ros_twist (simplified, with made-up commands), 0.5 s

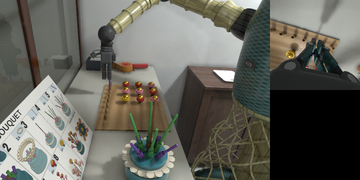R 736 -388 902, 0 0 -100, -14 -99 0, 7. Base. Camera 778 611 1324, -18 -87 -45, -98 17 6

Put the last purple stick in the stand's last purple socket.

twist: {linear: {x: -0.052, y: 0.145, z: 0.123}, angular: {x: 0.06, y: -0.07, z: 0.00}}
gripper: {position: 0.000}
cmd_vel: {linear: {x: 0.000, y: 0.000}, angular: {z: 0.000}}
